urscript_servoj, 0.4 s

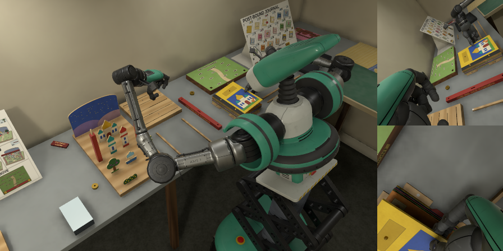R joints 60 82 -40 123 108 -81 129, 437 -204 53, 0 89 -46, -2 -46 -89, 3, tips 15 36 125, 23 53 126, 6 55 125, -10 43 56, -22 41 51. L joints 80 64 -20 94 121 -99 -37, 481 286 261, 6 -26 -96, -23 94 -26, 17, tips 17 -24 106, 17 -69 108, 7 -43 74, -10 -40 66, -21 -39 59. Torso joints 127. Base. Camera -327 832 992, 56 -47 -68, -65 -76 0
servoj([1.0472, 1.4267, -0.6952, 2.1452, 1.8809, -1.4162, 2.2461]) # right
rq_move(247) # right
set_thumb([0.015, 0.036, 0.125]) # right
set_index([0.023, 0.053, 0.126]) # right
set_middle([0.006, 0.055, 0.125]) # right
set_ring([-0.010, 0.043, 0.056]) # right
set_little([-0.022, 0.041, 0.051]) # right
servoj([1.3959, 1.1148, -0.3460, 1.6328, 2.1073, -1.7260, -0.6510]) # left
rq_move(210) # left
set_thumb([0.017, -0.024, 0.106]) # left
set_index([0.017, -0.069, 0.108]) # left
set_middle([0.007, -0.043, 0.074]) # left
set_ring([-0.010, -0.040, 0.066]) # left
set_little([-0.021, -0.039, 0.059]) # left
set_torso([0.127])
set_base([0.000, 0.000, 0.0000])

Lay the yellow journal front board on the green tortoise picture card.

servoj([1.1263, 1.3329, -0.7070, 2.1853, 1.7103, -1.5870, 2.3739]) # right
rq_move(207) # right
set_thumb([0.015, 0.031, 0.124]) # right
set_index([0.024, 0.066, 0.125]) # right
set_middle([0.005, 0.061, 0.125]) # right
set_ring([-0.010, 0.040, 0.064]) # right
set_little([-0.022, 0.039, 0.056]) # right
servoj([1.3966, 1.1144, -0.3462, 1.6340, 2.1073, -1.7255, -0.6495]) # left
set_thumb([0.017, -0.024, 0.107]) # left
set_index([0.017, -0.070, 0.108]) # left
set_middle([0.007, -0.043, 0.073]) # left
set_little([-0.022, -0.039, 0.058]) # left
set_base([0.000, 0.000, 0.0001])
